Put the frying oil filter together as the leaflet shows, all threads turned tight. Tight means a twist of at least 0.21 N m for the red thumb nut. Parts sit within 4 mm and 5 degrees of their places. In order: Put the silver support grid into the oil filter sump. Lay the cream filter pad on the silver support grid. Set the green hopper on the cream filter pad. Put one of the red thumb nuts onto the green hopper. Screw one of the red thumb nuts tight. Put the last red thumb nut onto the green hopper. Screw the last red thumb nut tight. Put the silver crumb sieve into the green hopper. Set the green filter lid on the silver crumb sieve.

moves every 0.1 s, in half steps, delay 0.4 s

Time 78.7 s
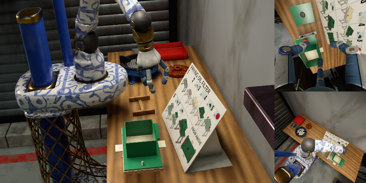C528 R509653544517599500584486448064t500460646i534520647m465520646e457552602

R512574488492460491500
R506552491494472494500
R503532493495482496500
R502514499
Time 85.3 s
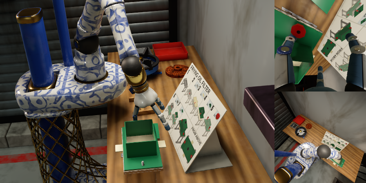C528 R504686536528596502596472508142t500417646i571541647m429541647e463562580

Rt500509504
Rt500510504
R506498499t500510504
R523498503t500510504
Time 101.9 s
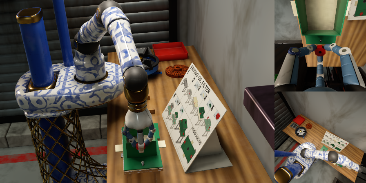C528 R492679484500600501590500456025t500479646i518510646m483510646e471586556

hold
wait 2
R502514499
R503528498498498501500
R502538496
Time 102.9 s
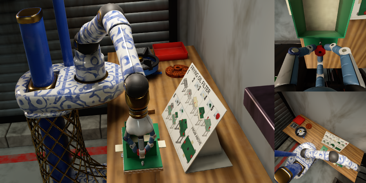C528 R492684483499600500590500457025t500479646i519510646m483510646e471588555

R500512500
R501510502
R501514502t500512495i485492493m515491492e509508499
Rt500514494i483491491m518489490
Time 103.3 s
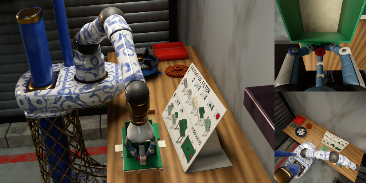C528 R492690483500600499590500457025t500479646i519510646m483510646e472591554

Rt500516492i480489489m522487487
Rt500517492
Rm522487486
Rt500517492i479488488m523486485
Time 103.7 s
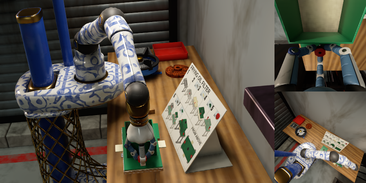C528 R492690483500600499590499457025t500479645i518510645m482510646e473591554

Rm524486485
Rt500518492i478488488
R501506502
R501500502
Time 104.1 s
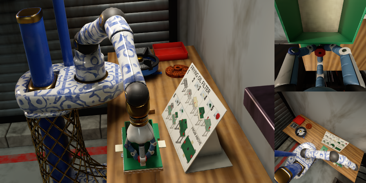C528 R492690483500600499590499457024t500480645i518510645m483510646e473591554

R503500501
hold
R502502503t500517492i479489489m522487486
R500502504
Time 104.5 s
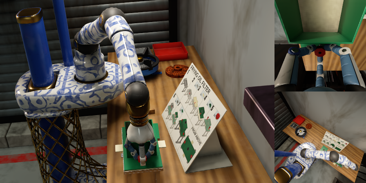C528 R492690483500600499590500457024t500480645i518510645m483509646e473591554

R498502504i480490489m521487487
Rt500514494i483492492m518489490
R495498499t500511495i487494494m515491492
R495498496
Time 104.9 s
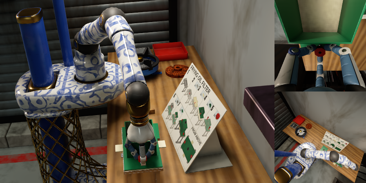C528 R493690484500600499590500457024t500480646i518510645m483509646e473591554

R497500495
R499500494t500512495i485492493m516490491
R501500495t500513494i483491491m518488490
R504500495t500515493i480490490m520487488
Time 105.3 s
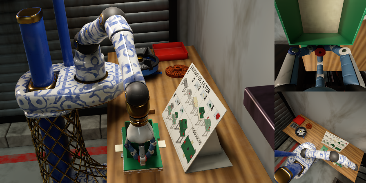C528 R492690484500600499590500457025t500480646i518511646m483510646e473591554

R503500498m519488488
R505500501i480491490m518488489
R504500502
R500500504
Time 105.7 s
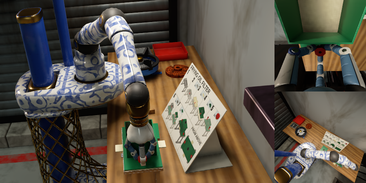C528 R492690483500600500590500457025t500479646i519510646m484510646e473591554

R496500505i482492491
R494498501t500510496i488495495m513492493
R493498497
R494498494i489494495
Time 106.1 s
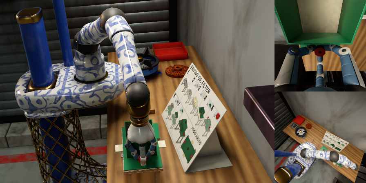C528 R493690484500600499590500457025t500479646i518510646m483509646e473591554

R496500493t499511495i486492493m516490491
R498500492t499512495i484491492m517489491
R503500493t499514494i482490491m518488489
R504500495
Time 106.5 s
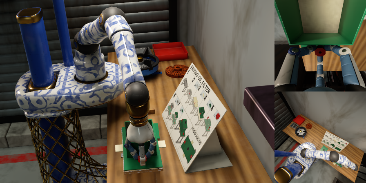C528 R492690484500600499590500457025t500480646i518511646m483510646e473591554

R502500499i481492491m516488490
R498502501i481493491
R498504501
R500506500t500513494i483493492m515489491
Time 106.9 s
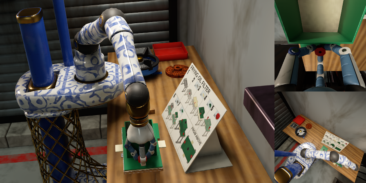C528 R492690483500600500590500457025t500479646i519509646m484510646e473592553

R500506500
R499504498t500511495i486494494m513491493
Rt500509496i488495495m511492494
R499502498
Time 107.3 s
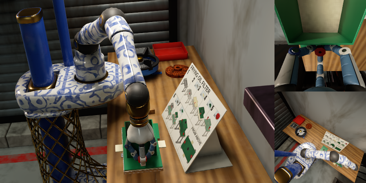C528 R492691483500600499590500457025t500479646i518510646m483509646e473591554

Rt500511495i486494493m514491492
Rt500513494i484492492m516489491
Rt500514493i483492491m517489490
hold
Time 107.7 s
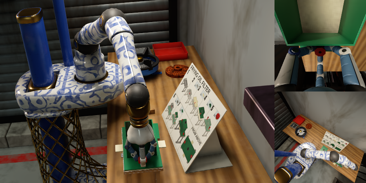C528 R492691483500600499590500457025t500479646i519510646m483510646e473592554

Ri482491491
R499502498t500514494m518488489
R499504498t500515493i481491490m519487488
hold
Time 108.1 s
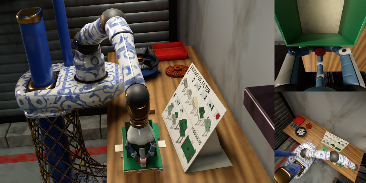C528 R492692483500600499590500457025t500479646i518510646m483510646e473592553

hold
Rt500508497i490495496m510493495
Rt500500501i499500500m500500501
Rt500499500i501500500m499500500
Rt500499500i501501500m499501500
Rt500498499i501501499m498501499
Rt500497500i501501500m497501500
Rt500496500i502502500m497501500
Rt500498500i502502500m498501500
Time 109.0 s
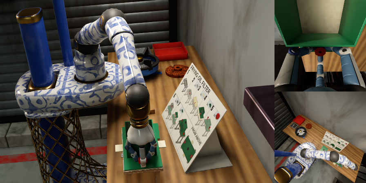C528 R492692483500600499590500457028t500478646i521511646m482510646e473592553

hold
Rm498502500
Rt500499500m497502500
Rm497502501
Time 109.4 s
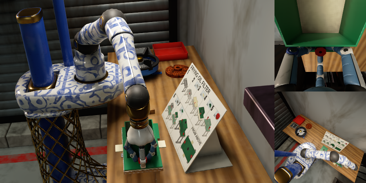C528 R492692483500600499590500457034t500474646i523512646m479511646e473592553

Rt500498501
hold
hold
R500484500
R500468500
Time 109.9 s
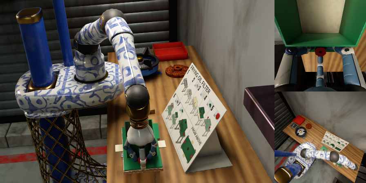C528 R492692483500600499590500457038t500473646i524514646m477514646e473592553

R501446502i500500501
R510434501501494497500t500498500i503502501m498501500
R542448503497478488500t500492500i507505501m493504500
R570472504497460479500t500488500i510506500m490506500
R583492506496452474500
